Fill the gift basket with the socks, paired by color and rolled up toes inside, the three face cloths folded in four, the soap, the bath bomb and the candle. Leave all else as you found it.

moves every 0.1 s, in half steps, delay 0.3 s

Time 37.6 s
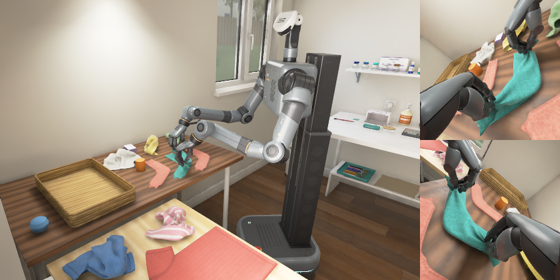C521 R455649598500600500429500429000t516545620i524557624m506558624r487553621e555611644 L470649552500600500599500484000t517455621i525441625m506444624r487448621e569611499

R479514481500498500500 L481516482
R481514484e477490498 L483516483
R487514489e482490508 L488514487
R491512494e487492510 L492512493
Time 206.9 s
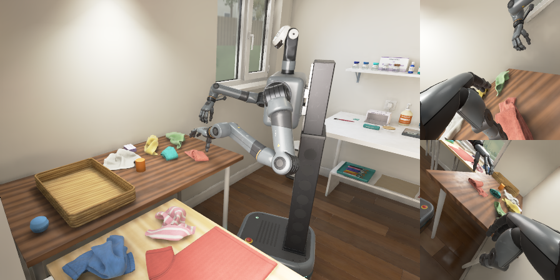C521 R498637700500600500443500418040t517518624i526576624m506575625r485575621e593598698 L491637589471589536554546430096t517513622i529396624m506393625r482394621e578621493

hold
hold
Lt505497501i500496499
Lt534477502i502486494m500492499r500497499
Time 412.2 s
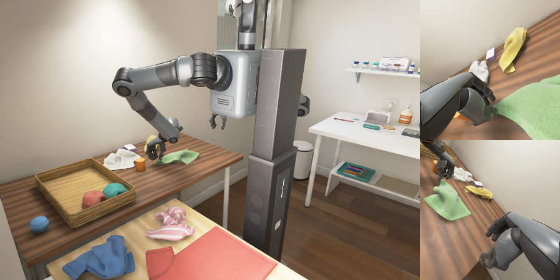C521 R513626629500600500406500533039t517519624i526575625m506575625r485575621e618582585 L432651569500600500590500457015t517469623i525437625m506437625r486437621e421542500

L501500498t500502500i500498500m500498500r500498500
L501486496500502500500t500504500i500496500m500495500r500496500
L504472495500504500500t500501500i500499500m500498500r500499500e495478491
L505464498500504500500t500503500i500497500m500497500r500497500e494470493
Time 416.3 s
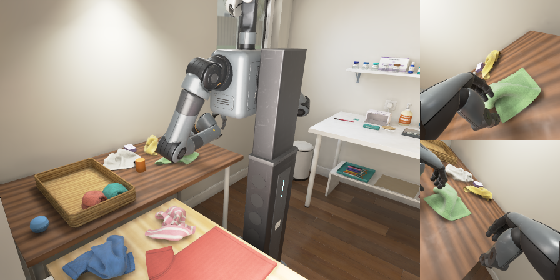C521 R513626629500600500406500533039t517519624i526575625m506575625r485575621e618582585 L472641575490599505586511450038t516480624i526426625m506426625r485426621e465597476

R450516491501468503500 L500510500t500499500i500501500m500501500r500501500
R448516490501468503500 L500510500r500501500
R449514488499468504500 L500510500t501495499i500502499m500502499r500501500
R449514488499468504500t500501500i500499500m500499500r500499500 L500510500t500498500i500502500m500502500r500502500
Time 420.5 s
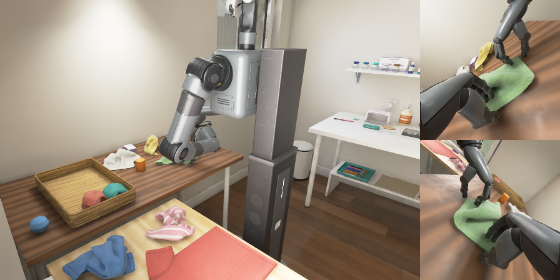C521 R468658617493599492435490425031t517523624i526570625m506571625r485572621e565586616 L473657575490599506586511450029t517476624i526430624m506430625r485430621e467598477

Rt499501500 Li500500501
Li500500501
L500502500
R498504499501500498500m500499500r500499500 L500502500499500497500
R498506499506500496500t499501499 L499504502497502492500
R496506499509500495500t500502500m500499500r500498500 L497504501494502487500t500499500i500501500m500501500r500501500
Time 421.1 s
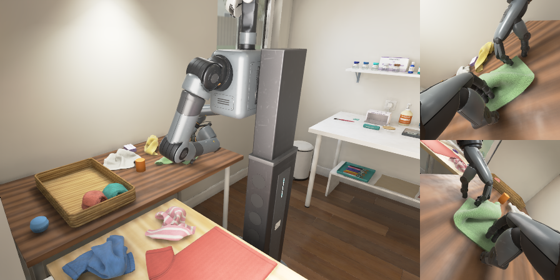C521 R468658617493599492435490425031t517523624i526570625m506571625r485572621e565586616 L472658576490599506586511450029t517476624i526431625m506431624r485430621e467598477

R496506499509500493500r500499500 L497504501493500486500
R498506499507500494500t500501500i500498500r500495500 L497506501494500489500t500498500i500503499r500505500
Rt500507499i500495499m500498500r501494500 Lt501492499i499506499m500502500r501507500
Rt501512497i499492498m500496499r501494500 L503508499t500496500i500504500m500504500r500503500
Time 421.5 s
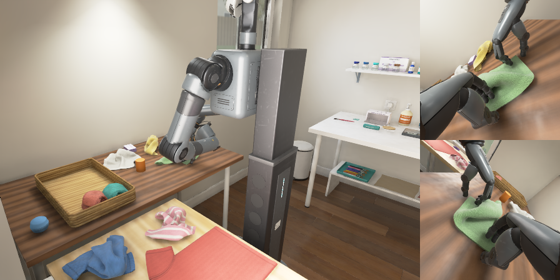C521 R468658617496600496434494425030t517523623i526570625m506570624r485570621e564586616 L472658576495600504586507450028t517476624i526431625m506431624r485430621e466598477

R503506503t500501500i500498500m500499500r500499500 Lt500496499i500504499m500501500r500503500
Rt500500501i500498501m500496501r500499500 Lt499500500i500502500m500501500r500501500
Rt500499501i500501501m500501501r500499500 L503508497498500499500t500499500i500502500r500503500
Rt501509498i500496499m500498500r500497500 Lt501493499i500506499m500502500r500503500
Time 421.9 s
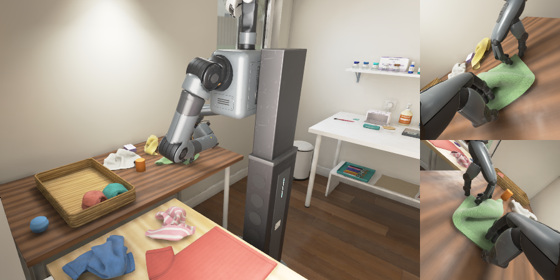C521 R468658617498600499434498425018t517532622i525565624m506567624r486564621e563586616 L472658576499600502586502450020t517470623i525434625m506434624r486436621e466598477

R503506503t501517495i499491497m500495498r500496500 L503508497t501486496i499510497m500504499
R505506504498500499500t501516495 L503508497498500499500t502484495i499511497m500505499r500502500
R505504504497500501500i499493498m500496499 L504506495499500502500i499509498m500504499r500502500
R505502504497500503500m500497500r500498500 L503504497500500504500t501493498
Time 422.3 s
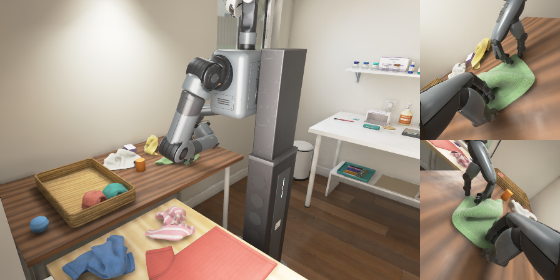C521 R468658617498600499434498425014t518534622i525563624m506566624r486562621e564586616 L472658576498600502586502450015t517467623i525436625m506435624r486439621e466598477

R505502504497500503500 L503504497502500505500i500505498m500503499r500502500
R505504504497500503500t501507498i500494499m500497500 L503504497503500503500t501494498i500506498m500503499r500502500
R505504504497500503500r500499500 L503504497503500503500m500504500r500502500
R505502504495500502500t501508497i499493498m500497499r500498500 L503504499502500505500t501494498
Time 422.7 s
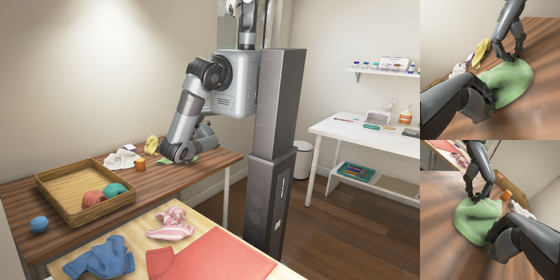C521 R468658618497600497434495425002t518542620i525559623m506562623r486560621e564586616 L473658575497600502586504450000t518457620i524442623m506438623r486441621e467598477

R505504504495500502500i499492498m500496499 L503504497502500505500i500506498r500501500
R502504505t501509497 Lt501493498i499507498m500503499r500502500
R501502503499500502500 Lt501493498m500504499
Rr500499500
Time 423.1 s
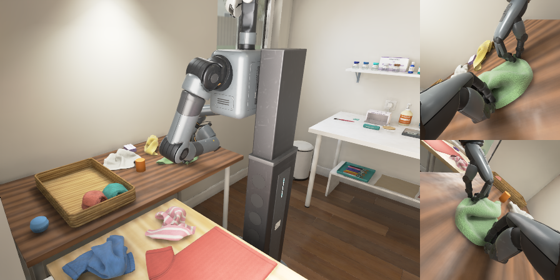C521 R469658618494600493435491425002t518542621i525559624m506561623r486558621e565586616 L473658575492600505586509450000t518457620i524443623m506440624r487443621e467598476

Rt501510496i499492497m500496499 Lt501494498i500506498r500501500
Rr500499500 Lm500503499r500502500
Rr500499500 Lt501493497i499507498
Ri499491497
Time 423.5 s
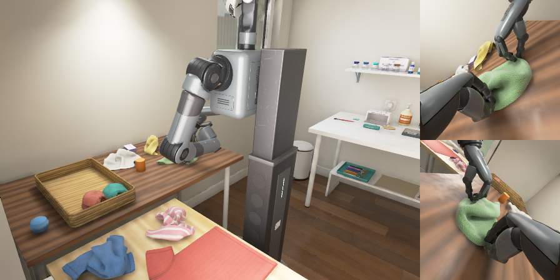C521 R469658618493599492435489425001t518541621i525559624m506560624r487556621e565586616 L473658575492600505586510450000t517454620i524445623m506443623r487445621e467598476

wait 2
Lr500501500
R500500500501500498500 L500498500498500499500i499507497
R500492500504500495500 L500490500497500497500
R500484500507500494500 L500484500495500491500
R498480499509500493500t501511496 L500480500495500491500
R498480499507500492500r500499500 L500480500494500493500m500502500
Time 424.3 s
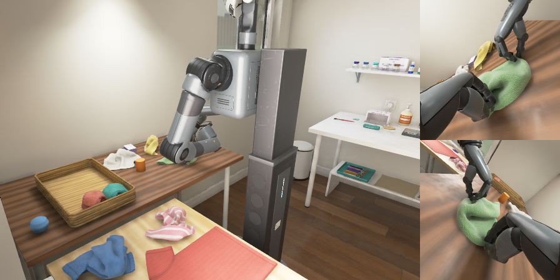C521 R469658618494600493434490425001t518541621i525559624m506560624r487555621e565586616 L473658575492600505586509450000t516453620i524446623m506444623r487448621e467598476

R498480499507500494500m500496499 L499480502494500493500
R498486499506500496500 L499484502496500494500
hold
R500498500 Li499508497
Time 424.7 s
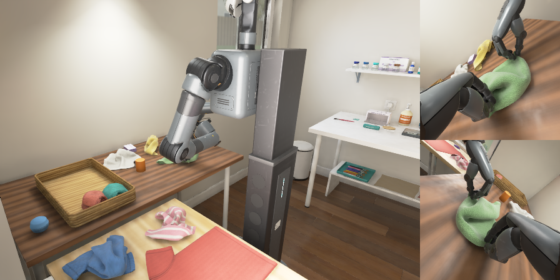C521 R469654619499600498434498425001t518541621i525558624m506560624r487555621e566585617 L474654575498600501586502450000t516453620i524446623m506445623r487448621e467598476

Ri499491497m500496498 L500500500
hold
R502492501500508500500 L495492502t503493497e488496502
R503480503500520500500 L488480504
R502470505498530499500 L483470504
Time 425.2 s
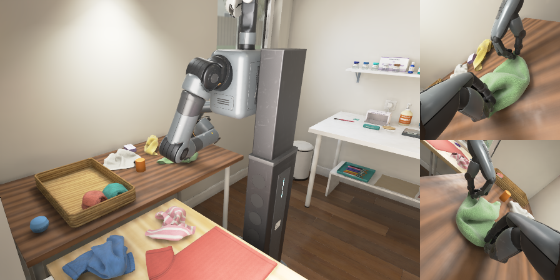C521 R469652619500600500434500425001t518541621i525558624m506559624r487554621e566584618 L474652575500600499586500450000t516453620i524446623m506445623r487448621e467598476

R502466505500532500500 L484466502502498501500
R504466506500532500500 L484466502
R504466506500532500500 L484468502
R502468505500532500500 L481468503
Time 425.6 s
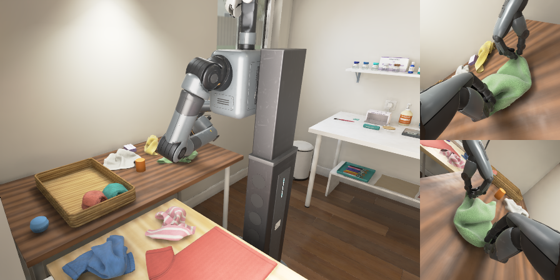C521 R469648619501600500423500437001t517541621i525558624m506559624r487554621e572585618 L471647576500600500586500450000t516453620i524446624m506445623r487448621e465597477

R502468505500532500500 L483468504500498500500
R504466506499532502500 L481466505500500500500
R502464505499532502500t502512496 L478462506502504501500e479490505
R502462505499532502500 L474460507501506503500m500502499
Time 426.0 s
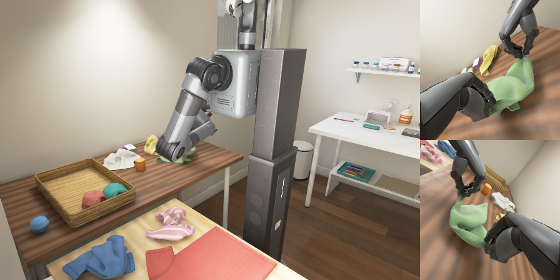C521 R470640621500600500410500457001t517541621i524558624m506559624r487554621e578585616 L467640576500600500587500450000t516453620i524446624m506445623r487448621e463597477

R503462503501530503500i499491497 L471460508501506503500
R501468503501524503500r500499500 L478468506502506501500t501506504i500502501m500503501r500505500
R500484500500512500500m500495498 Lr500501500
R500496500 Lt501504503i500503501m500503501
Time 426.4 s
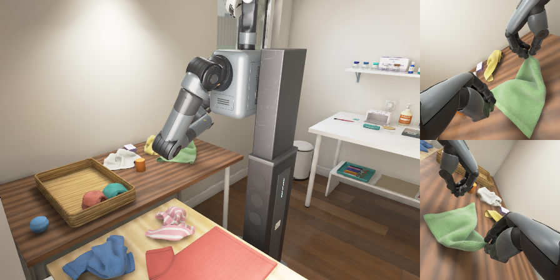C521 R470633622499600499403499477001t516541622i525558624m506560624r487554621e581586613 L463633577499600501586501449000t516453620i524446624m506445623r487448621e460595477

L500502500t501499500i500503499m500501500
R500500500 L500500500t501495498i500504498m500501499
L504502501500498500500t501494498i500504498m500501499r500499500
L512512503500490500500t500499499i500501499m500499499r500497500
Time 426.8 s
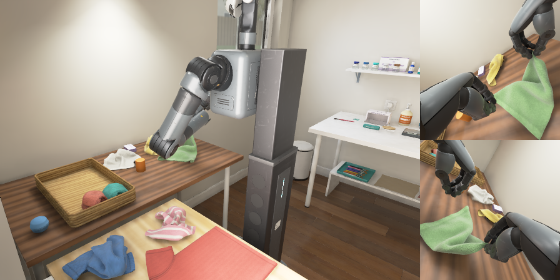C521 R471629622498600500401498488001t516541622i524558624m506560624r487554621e583587612 L460629578499600502584502446000t517459623i524446625m506448625r487450621e458594477

L519524505500484500500t500504500i500497500m500496500r500495500
L522526509500484500500t500509501i501493500m500492501r499492500
L522526509498484499500t500506501i500495500m500495501r500495500
L523526507499482497500t500508500i501493500m500493500r499493500
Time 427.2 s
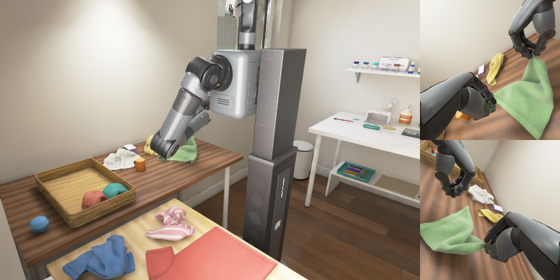C521 R471629622498600500401498488001t516541622i524558624m506560624r487553621e583587612 L461630579499600502586502449000t517458623i524447625m506448624r487448621e459595478

L523526507501482498500t500504500i500496500m500497500r500496500
L521524506500484500500t500507500i501494500m500494500r499494500
L521526506498484499500t500504500i500497500m500497500r500497500
L521526506498482499500t500506500i501495500m500494500r500495500
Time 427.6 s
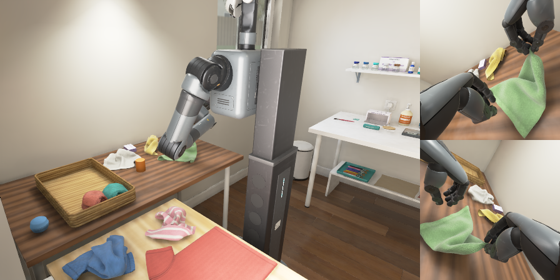C521 R471629622498600500401498488001t516541622i524558624m506560624r487553621e583587612 L466636580499600501592501461008t516465623i525441624m506441625r486440621e465598483

L522526509500482500500m500496500
L522524509500484500500t500505500i501494500m500494500r499494500
L517526505500486500500
L510528502501492498500e507502509
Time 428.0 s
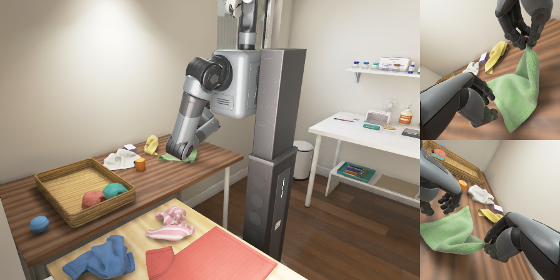C521 R471629622498600500401498487001t516541622i524558624m506560624r487553621e583587612 L471642582500600500596500473020t516472623i525435624m506435624r486435621e472600488

L502530501
L497530501
L498532499498500499500i500501500m500501500r500501500
L500530500
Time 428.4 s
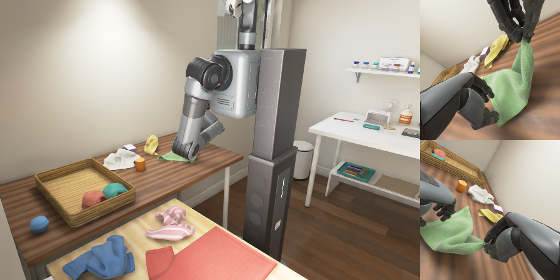C521 R471629622498600500401498487001t516541622i524558624m506560624r487553621e583587612 L474648583500600500598500483030t516476623i526429624m506429625r485429621e476602491

L500526500
L500514500501500498500
hold
hold
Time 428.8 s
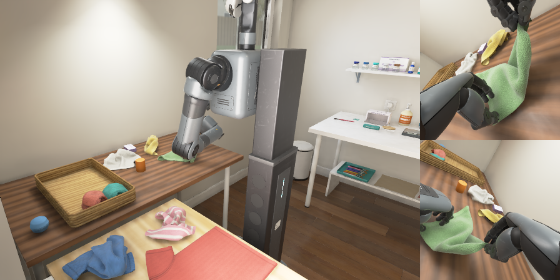C521 R471629622498600500401498487001t516541622i524558624m506560624r487553621e583587612 L474655583500600499598499483030t516477623i526430624m506430624r485430621e477602491

hold
hold
L500502500
L500504500
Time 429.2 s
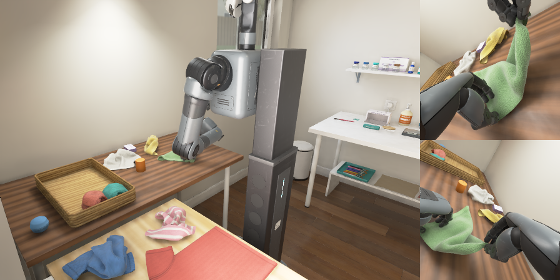C521 R471629622498600500401498487001t516541622i524558624m506560624r487553621e583587612 L474656583501600500598499483030t516477623i526430624m506430624r485430621e477602491

L500506500
L500506500
L501506498
L501506498
L500506500
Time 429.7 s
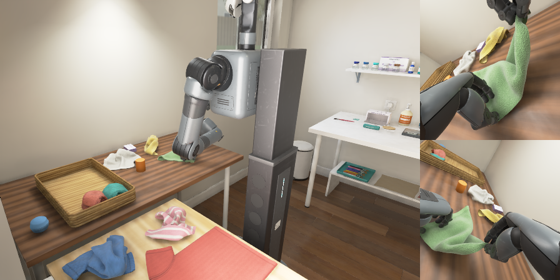C521 R471629622498600500401498487001t516541622i524558624m506560624r487553621e583587612 L474657583501600500598499483030t516477623i526430624m506430624r485430621e477602491

hold
Li500499501
L500504500t501500501
hold
hold
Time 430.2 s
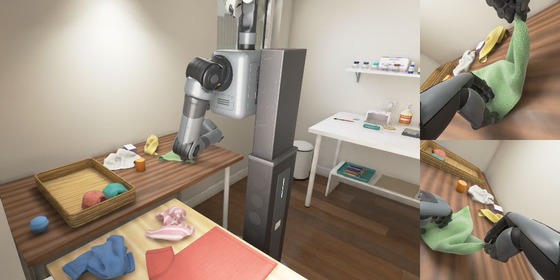C521 R471629622498600500401498487001t516541622i524558624m506560624r487553621e583587612 L474658583501600500598499483030t516477623i526430625m506430624r485430621e477602491

L501506498
Li500498500
hold
Lt500501500
Lt500499499i500501500m500501500r500502500
hold
L500504500r500503500
Lt501492499i500503500m500501500r500504500
Lt501485497i499507498m500503499
L501506498t502479494i499511497m500505498
Li499510497m500506498r500502500
Lt501490497r500503500
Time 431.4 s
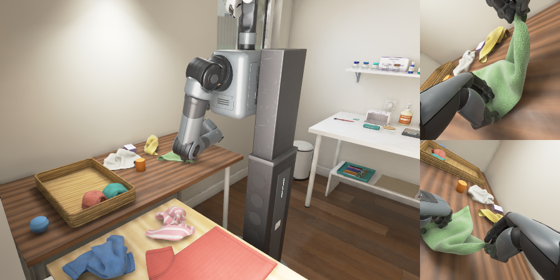C521 R471629622498600500401498487001t516541622i524558624m506560624r487553621e583587612 L474658583501600500598499483027t517474623i526431625m506431624r486433621e477602491

Li500505499m500503500
Lr500502500
L500504500t500497499i500504500m500503500r500502500
L500506500t500500501i500503500m500502500r500502500
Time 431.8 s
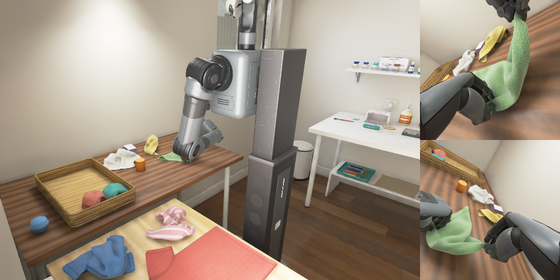C521 R471629622498600500401498487001t516541622i524558624m506560624r487553621e583587612 L474658583501600500598499483005t518459619i525439622m506436623r486436621e477602491

Lt499503501i500501500m500501500r500502500
Lt499504502i500500501r500502500
hold
L503504499
Lt500497499i500502499m500502500r500501500
Lt501492498i500505499m500503500r500501500
Lt501488496i499507498m500505499
Lt502487496i499508498r500501500
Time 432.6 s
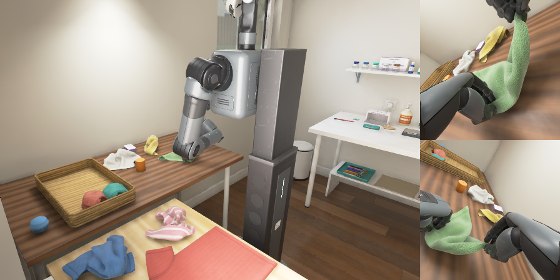C521 R471629622498600500401498487001t516541622i524558624m506560624r487553621e583587612 L474658583501600500598499483007t517462622i525439624m506437623r486441621e477602491

Lt502487495i499508497m500505498r500502500
Li499509497m500505499
L501506498r500502500
Lt502487495
Lm500505498
Li499510497
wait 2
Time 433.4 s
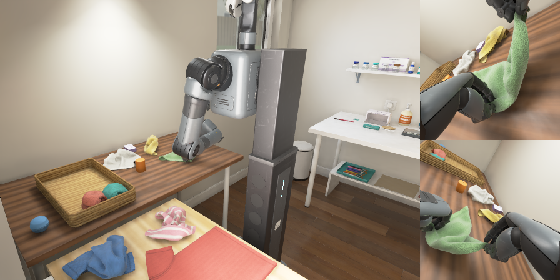C521 R471629622498600500401498487001t516541622i524558624m506560624r487553621e583587612 L474658583501600500598499483002t517459621i525441624m506440624r487444621e477602491

Lr500501500
L501504498t502486495m500506498
hold
Lt502486494
Li499511497r500501500
Lt502485494
hold
R500498500500502500500 L501502498i499511496m500506498
R500496500500504500500 L499492497500502500500
R498496499501504498500 L498484499500504500500r500501500
R498496499501506498500t503512495 L496478499499504502500t502484494
R498494499501506498500 L496476500499504502500
R500494500501504498500 L496478500
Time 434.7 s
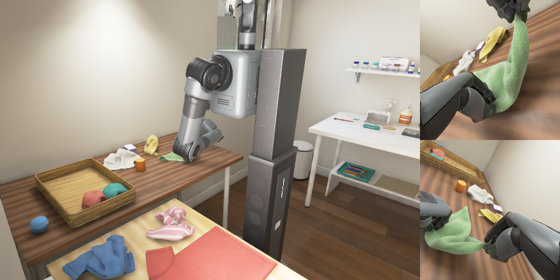C521 R471629622498600500401498489001t516541622i524558624m506560624r487553621e583588612 L474657583501600500598499482001t517459622i525442624m506441624r487446621e477602491

R499492502501506498500 L494474500500504500500m500507497
R499490502500512500500 L486466499500510500500
R500488500500514500500 L482460497500512500500t502484493
R502488501500514500500 L480460496500512500500
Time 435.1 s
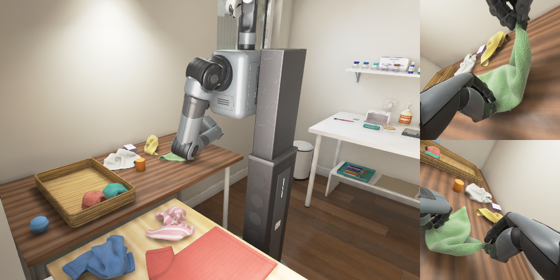C521 R470627622499600500400499493001t516541622i524558624m506560624r487553621e582588611 L473652583500600500598500479001t517459622i525442624m506441625r487447621e476602490

R502488501500516500500 L481460499500512500500e473490492
R502488501500516500500 L481460499500510500500e472490493
R499486502500514500500 L482460497500510500500
R499486502500514500500 L480460496500512500500
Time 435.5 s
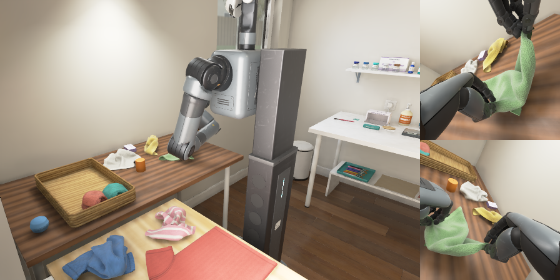C521 R470625622500600500400500502001t516541622i524558624m506560624r487553621e582589610 L470645582500600500596500472001t517459622i525442624m506441625r487447621e472601488

R500486500500516500500 L479460498499512502500
R500484500500516500500 L477462499499512502500
R502480501502516501500 L477462499501510503500
R502480501501516503500 L476462501501510503500
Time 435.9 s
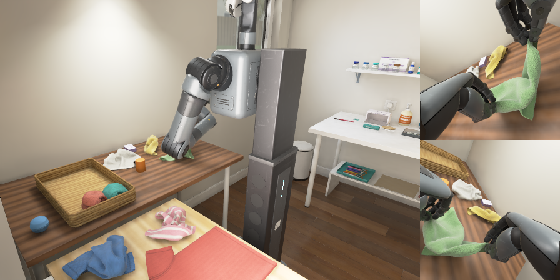C521 R471622623499600500401499515001t516541622i524558624m506560624r487553621e582591607 L465635582500600500593500463001t518459622i525442624m506441625r487447621e465598485

R502480501501516503500 L476464501501512503500
R502480501501514503500 L477464499501512503500e472486493
R502478501501514503500 L474462500501510503500
R502480501501516503500 L474464500501510503500
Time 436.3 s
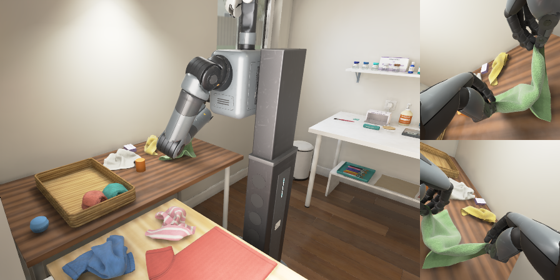C521 R471618623498600501403498526001t516542622i524558624m506560624r487553621e581592606 L460627582499600500590501456001t518459622i525442624m506442624r487447621e462597484

R500480500501516503500 L476464501501512503500
R500480500501516503500i499491497 L477462499501512503500
R502476501501516503500 L476462501502510501500
R502470501502514501500 L475462503502508501500i499512496
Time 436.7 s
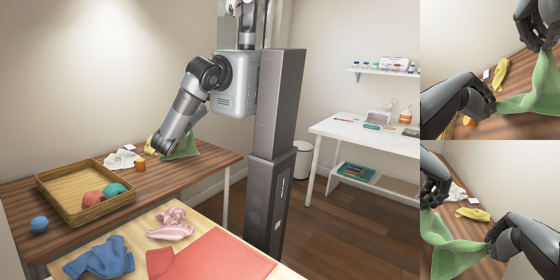C521 R471614623496600502407496537000t516542621i524558624m506560624r487553621e581593604 L455620582497600501586503449001t518459622i525441625m506442624r487447621e457594483

R500466500502514501500m500495498 L476460508501508503500
R500466500502514501500 L476460508501508503500e476484506
R500466500500514500500 L474460507502508501500
R500466500500512500500 L474460505502506501500
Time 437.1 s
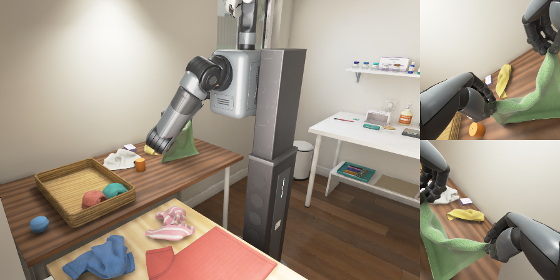C521 R471608623495600503412494547000t515542621i524557624m506559624r487553621e579594602 L449612583496600503582505442001t518459622i525441625m506442624r487447621e453592482

R500466500501512503500 L476462506501506503500
R502466501501514503500 L476462508501508503500
R502464501502514501500 L476460508502508501500
R500464500502514501500 L474460505502508501500
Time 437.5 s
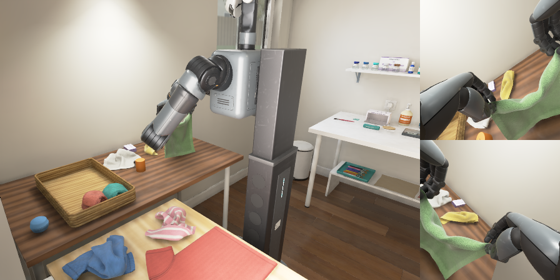C521 R471601623494600504417493556000t515542621i524557624m506559624r487553621e575595603 L444603584495600504578506438001t518459622i525441625m506442624r487447621e449589484

R501472498502512501500 L479468505501506503500
L490484503
hold
hold
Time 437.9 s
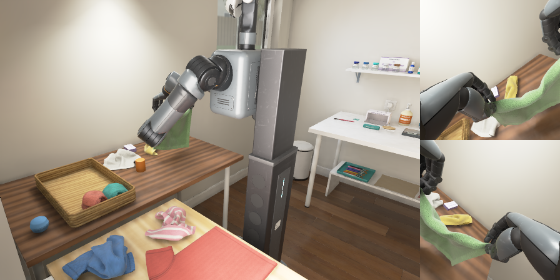C521 R472593623493600506424491564000t515542621i524557624m506559624r487553621e570595603 L438595586494600505574508434001t518459622i525441625m506442624r487447621e445586485

hold
hold
hold
hold
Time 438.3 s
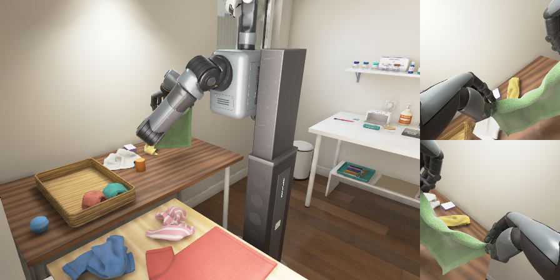C521 R472592623493600506425491566000t515542621i524557624m506559624r487553621e569595603 L437593586493600506573509433001t518459622i525441625m506442624r487447621e444585486

hold
hold
hold
hold
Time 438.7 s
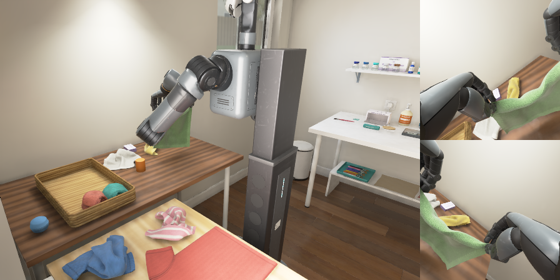C521 R472592623493600506425491566000t515542621i524557624m506559624r487553621e569595603 L437593586493600506574509433001t518459622i525441625m506442624r487447621e444585486

hold
hold
hold
hold
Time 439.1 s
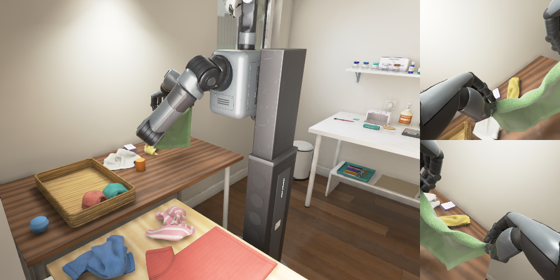C521 R472592623493600506425491566000t515542621i524557624m506559624r487553621e569595603 L437593586493600506574509433001t518459622i525441625m506442624r487447621e444585486

hold
hold
hold
hold
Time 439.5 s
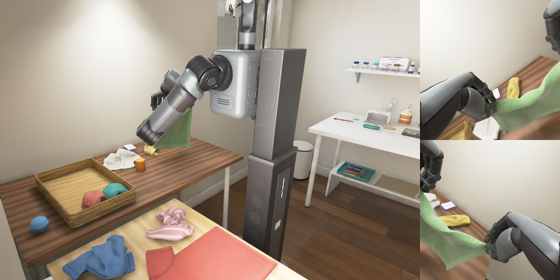C521 R472592623493600506425491566000t515542621i524557624m506559624r487553621e569595603 L437593586493600506574509433001t518459622i525441625m506442624r487447621e444585486

hold
hold
hold
hold
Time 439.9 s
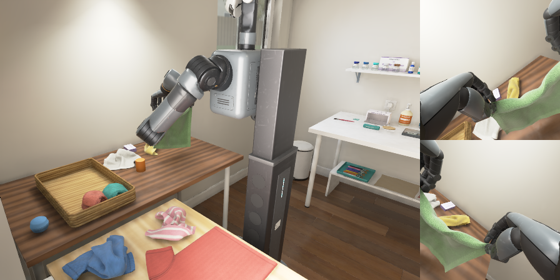C521 R472592623493600506425491566000t515542621i524557624m506559624r487553621e569595603 L437593586493600506574509433001t518459622i525441625m506442624r487447621e444585486

hold
hold
hold
hold
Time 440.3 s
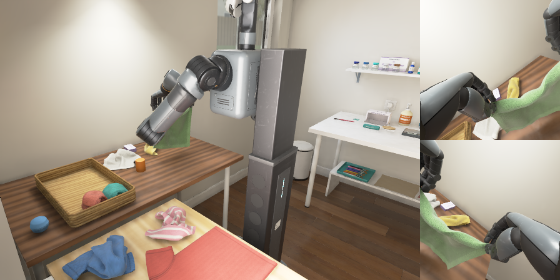C521 R472592623493600506425491566000t515542621i524557624m506559624r487553621e569595603 L437593586493600506574509433001t518459622i525441625m506442624r487447621e444585486

R501516503498500499500 L496514500499500497500
R500532504497500497500 L492530499497500497500
R502540505495500496500 L492538499497500497500
R504540501495498496500 L494536498497500497500
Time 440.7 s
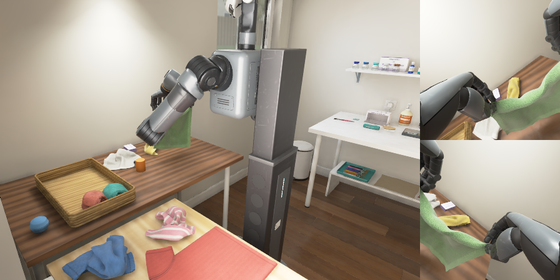C521 R472592623493600506425491566000t515542621i524557624m506559624r487553621e569595603 L437593586493600506574509433001t518459622i525441625m506442624r487447621e444585486

R509530493 L503528493497500497500e503502488
R517522485497500497500 L514520486497500497500e502502484
R520516482m500495498 L521516480497500497500
R520516482497500497500 L519516479497500497500
